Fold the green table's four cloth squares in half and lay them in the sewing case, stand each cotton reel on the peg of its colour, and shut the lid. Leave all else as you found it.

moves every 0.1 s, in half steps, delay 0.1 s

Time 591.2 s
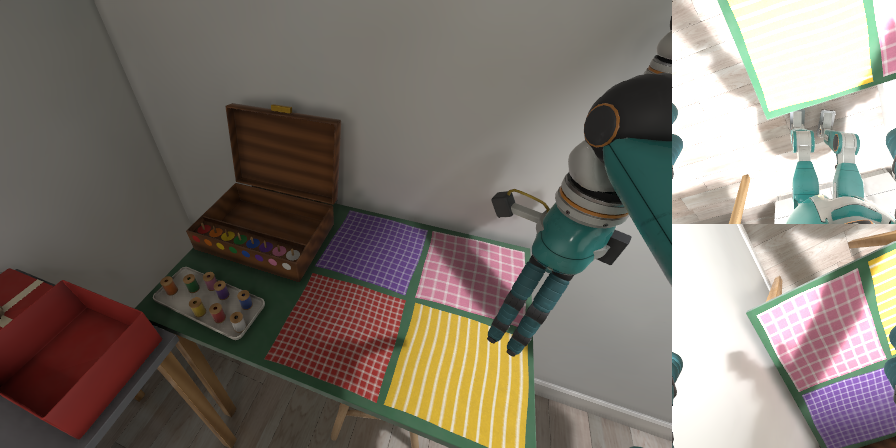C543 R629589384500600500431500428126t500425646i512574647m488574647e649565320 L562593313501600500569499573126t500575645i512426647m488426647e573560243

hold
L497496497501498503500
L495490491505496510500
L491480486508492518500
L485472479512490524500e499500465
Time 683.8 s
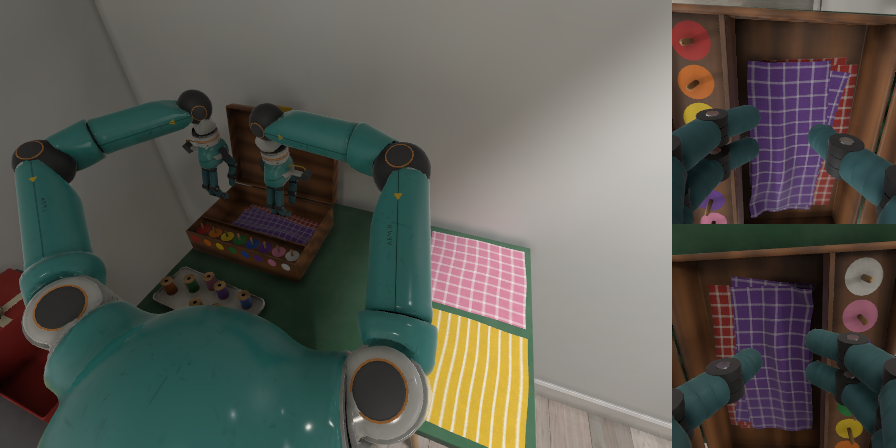C543 R470636415504599509463510408027t500477645i512522647m488521647e528579366 L425636435503600509538491592031t500524646i512477646m488476647e364585386

hold
hold
R513500488t500497500i500503500m500503500 L515500489t500501500i500498500m500499500
R531498476 L531500476
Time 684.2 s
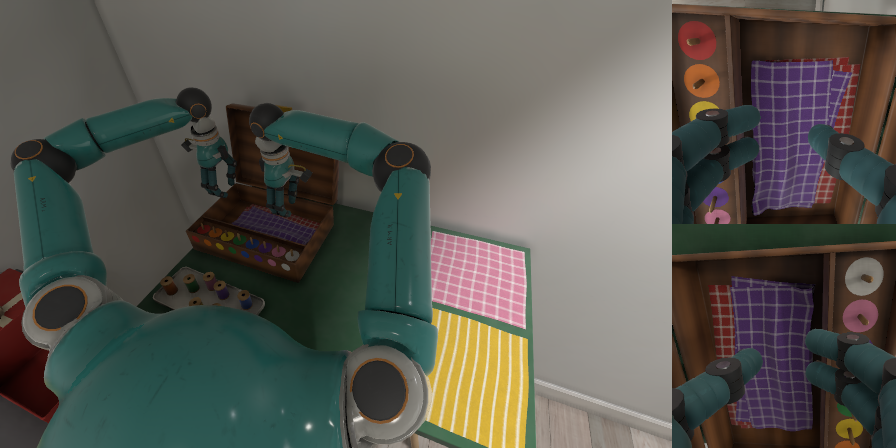C543 R470636415504599509463510408027t500477645i512522647m488521647e528579366 L424636435503600508538492592031t500524646i512477646m488476647e364585386

R550498460497500501500 L548498459
R563498449 L561498449
R569498445 L565498444497500501500e531484510
R569496445497500501500 L568498443e537480510
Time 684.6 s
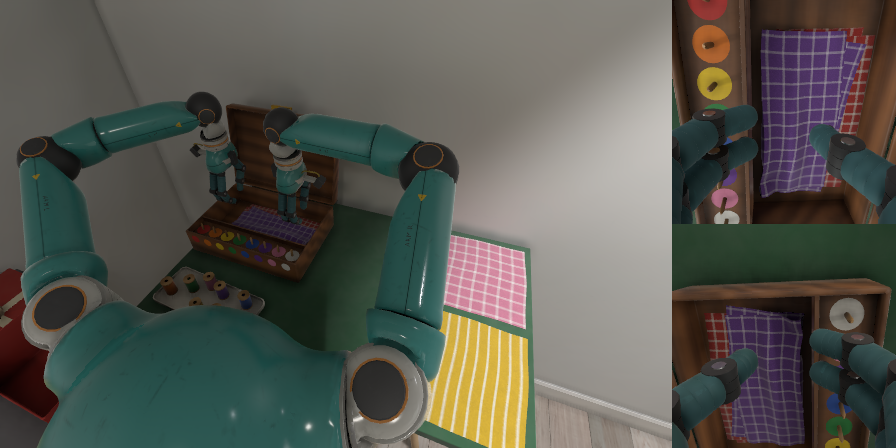C543 R479635407503600509463509408032t500475645i512524647m488524647e540578362 L434635427503600508538492592033t500525646i512475646m488476647e367584387

R567496445 L565496444
R567498445 L565498444
R567498445496500500500 L565498444
R569498445 L567498445497500501500
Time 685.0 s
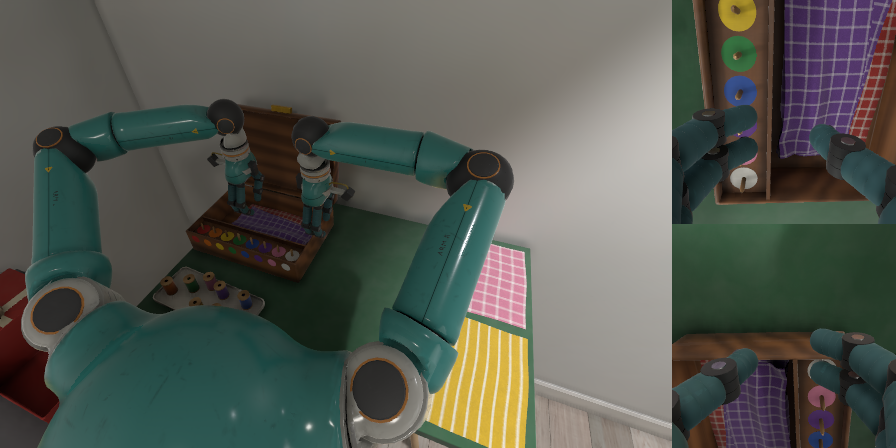C543 R496635393503600508462508408033t500475645i512524647m488524647e561577351 L450635413502600507538493592033t500525646i512475646m488476647e378579390

R569496445e563496443 L567498445
R569496445e563500439 L568498443
R567498445497500501500e560504435 L566496442498500499500
R569498445496500500500 L565498444
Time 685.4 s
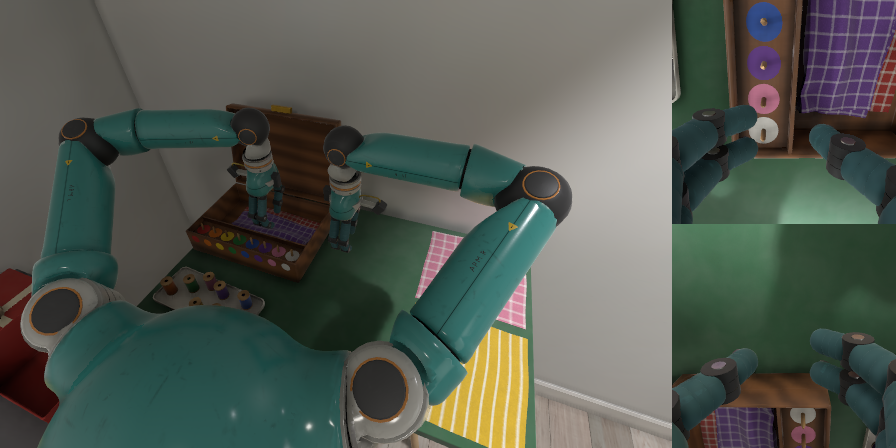C543 R509634382502600507463507408033t500475645i512524647m488524647e571577341 L463634402502600506538494592033t500525646i512475646m488476647e388577392

R569496445 L566498446
R567498445497500501500 L567498445498500499500
R567498445497500501500 L566498442e569482493
R568498447 L565498444497500501500
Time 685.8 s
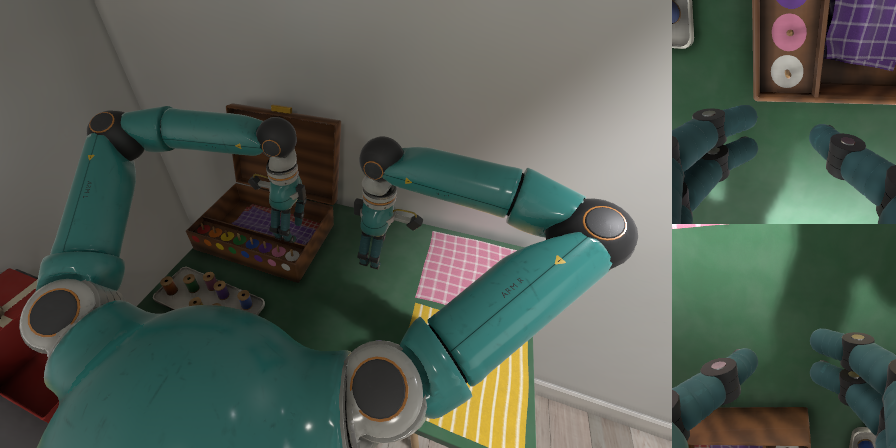C543 R523634370501600505462505407033t500475645i512524647m488524647e583579325 L477634390502600505538495593033t500525646i512475646m488476647e402575392

R568500447496500499500 L567500445
R569504445 L567504445
R568506447497500501500 L566506446
R568508447 L568508447498500499500
